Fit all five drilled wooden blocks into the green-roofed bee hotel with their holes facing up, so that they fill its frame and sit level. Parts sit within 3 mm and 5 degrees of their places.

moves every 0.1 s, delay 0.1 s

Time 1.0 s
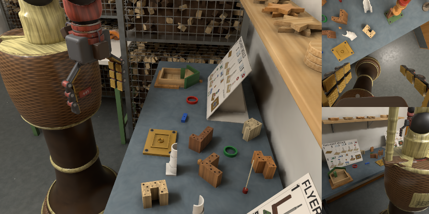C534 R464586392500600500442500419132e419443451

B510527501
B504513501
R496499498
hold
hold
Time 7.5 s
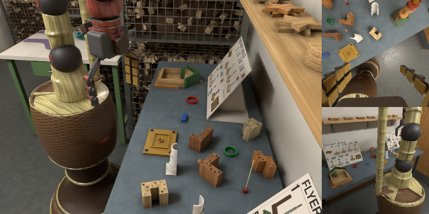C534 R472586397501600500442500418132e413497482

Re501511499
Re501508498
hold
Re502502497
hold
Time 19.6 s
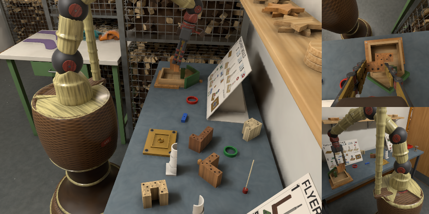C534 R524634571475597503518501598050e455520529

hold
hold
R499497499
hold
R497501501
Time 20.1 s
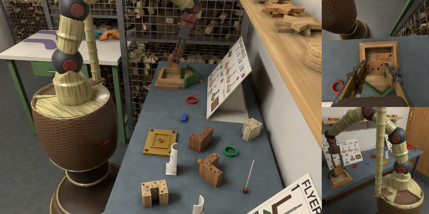C534 R522635576474597504516500599050e455521531

R494505502500499500500
R493508503
R493508504501499499500
R495510502
R497511501
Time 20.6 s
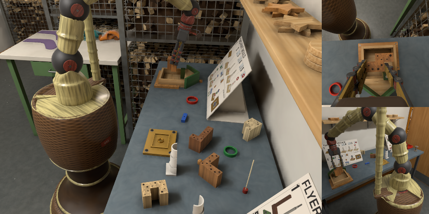C534 R520638577474597504515500599050e455521532

R498513500
R499514500
R498514499
R498513499
R498513500
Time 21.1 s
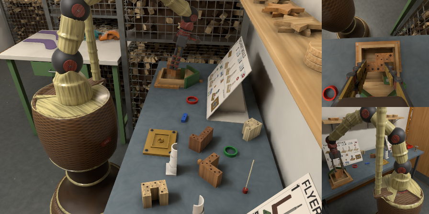C534 R520646578475597504514499599050e458524533

R499514500
R499512500
R499508500
R498504500
R498503500
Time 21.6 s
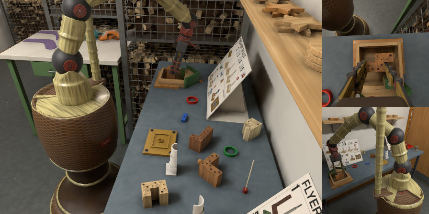C534 R520654578475597504514499599050e460527534

R499501499
R499500499
hold
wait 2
R499498500500500500514
R499498500500500500510
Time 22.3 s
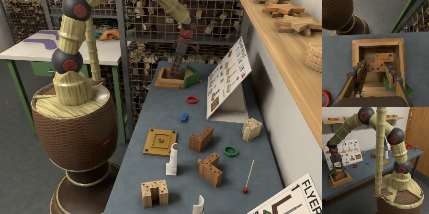C534 R520655578475597504514499599050e461527535

hold
hold
hold
hold
hold
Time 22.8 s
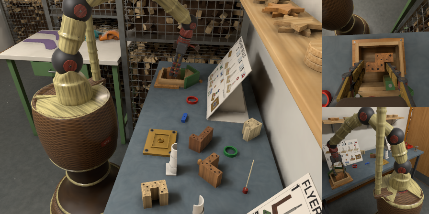C534 R520655578475597504514499599063e461527535

hold
R498493500
R498484500
R499477500
R499476500
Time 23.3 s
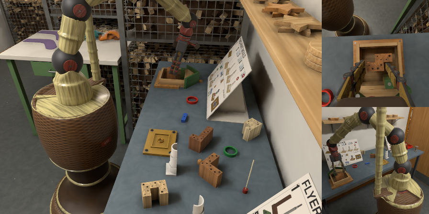C534 R520651578475597505515499599060e460526534

R499481499
hold
hold
hold
R498498500
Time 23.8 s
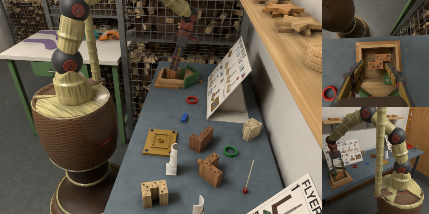C534 R520646578475597504514499599060e457524533

hold
hold
R498498500
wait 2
R497498486499502500539
R497497472499504500500
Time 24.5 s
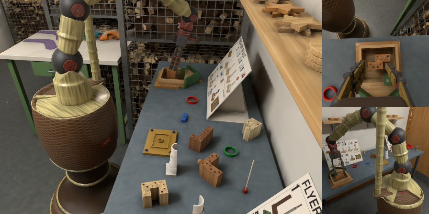C534 R520646578475597504514499599060e457524533

R496497465498510500500
R495498466496515500500
R495499469495518499500
R496498471494518499500
R495497471494518500500
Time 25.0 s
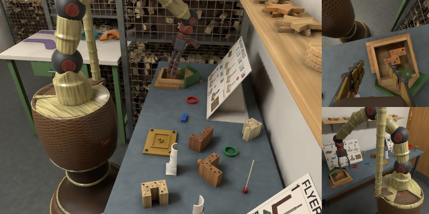C534 R518645562476597505534504594070e454520525

R495497471495518500500
R494497471495518499500
R494496471495518499500
R494496472495519500500
R494496472495519500500
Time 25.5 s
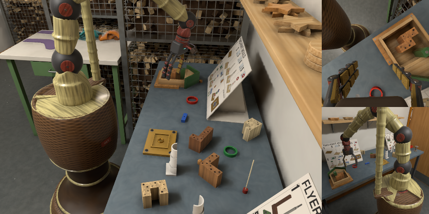C534 R516645546478598504564511576099e449516518

R494496471495518500500
R493495471495518500500
R493495471495518499500
R493495472495518499500
R494494472496518499500
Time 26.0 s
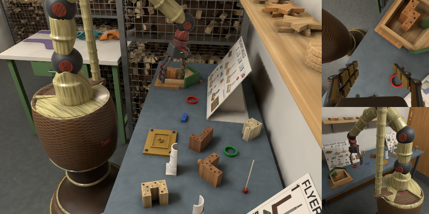C534 R514643531480598504586516549099e444513512

R493495472496518500500
R493494472496518500500
R493494472495518500500
R493494471495518499500
R493494472496518499500
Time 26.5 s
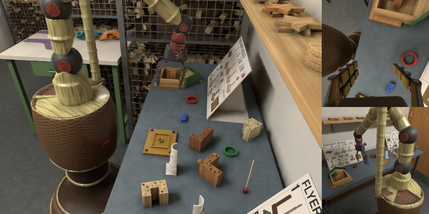C534 R511641516482598504597517516099e439510506

R492494472496519500500
R493494472496519500500
R493494472496518500500
R493494472496518500500
R493494472496518499500
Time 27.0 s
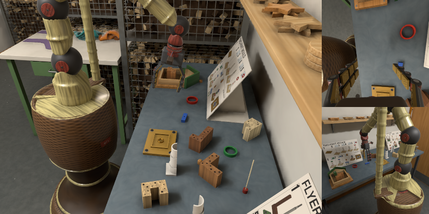C534 R508639501484599503597517480099e434509501

R493493472496518499500
R492493471496518499500
R493494471497519500500
R493494472497519500500
R493494472496519499500
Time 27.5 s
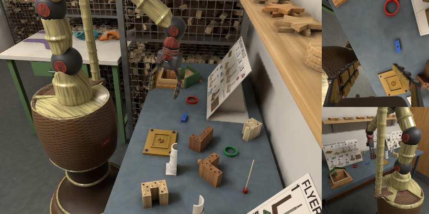C534 R505636486486599503584514448099e430507498

R493493472496518499500
R493494472497518500500
R493494472497518500500
R493495472497519499500
R493494472497519499500
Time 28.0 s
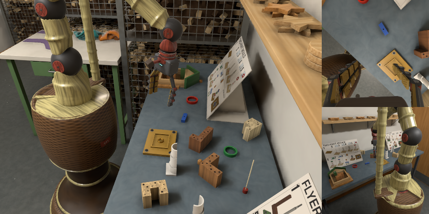C534 R502634471488599503561510422099e427506494

R492494472497518500500
R493494471497518500500
R494495471497519499500
R494495472497519499500
R493495472497518499500
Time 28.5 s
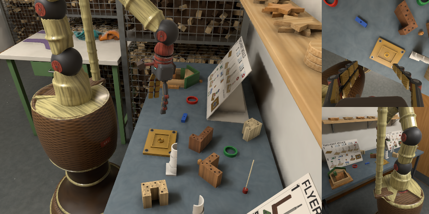C534 R499632455490599503531506405099e425506491

R494496472497518499500
R494496472497519500500
R494496471498519500500
R494496471498518499500
R494497471498518499500
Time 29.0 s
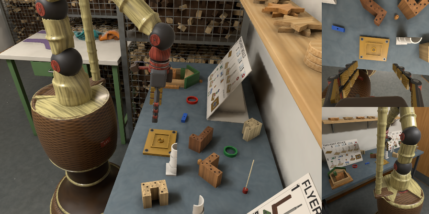C534 R496630440492600502496502400099e426507486

R495497471497519499500
R496498471497519499500
R495499472498519499500
R495499471498519499500
R496499471498518499500
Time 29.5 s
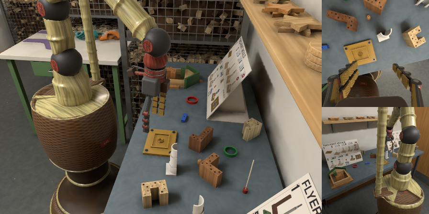C534 R494630425494600502462499408099e427508480

R496500471498518499500
R497501471498519499500
R497502471498519499500
R497503472499518499500
R498504472499518499500
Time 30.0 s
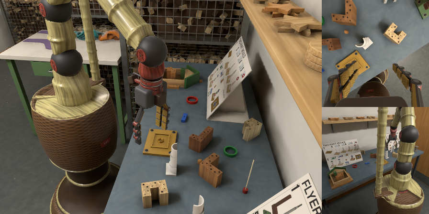C534 R493631409496600501432498426099e430511473

R498505472498519499500
R499506473498519499500
R500506473499519499500
R501508473499519499500
R501510473498518499500
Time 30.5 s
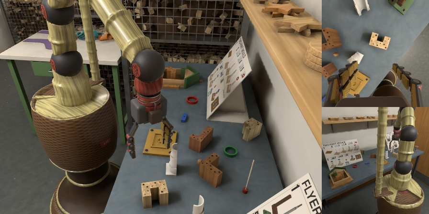C534 R493634394498600501411499454099e434515463

R502513472498518499500
R503515472499517499500
R504518475499511499500
R504517481499505499500
R502510491
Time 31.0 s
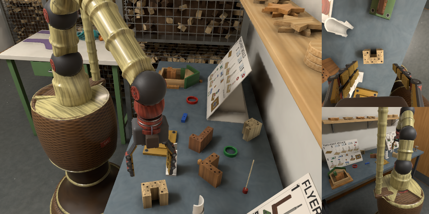C534 R495642379499600501401499483099e439523452

hold
hold
hold
hold
R501499500
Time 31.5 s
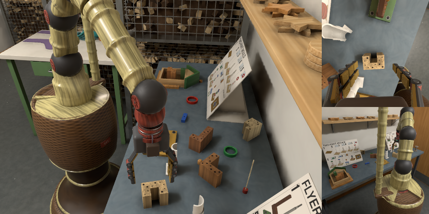C534 R495645377500600500401500484099e440524450

R502499501
hold
hold
hold
R501507502
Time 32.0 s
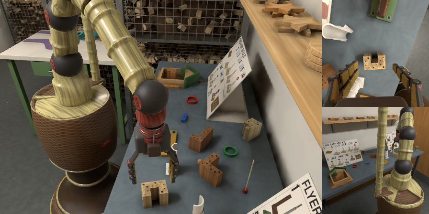C534 R496645377500600500401500484099e440525450

R502515502
R501520502
R500519502
R500518502
R499515502
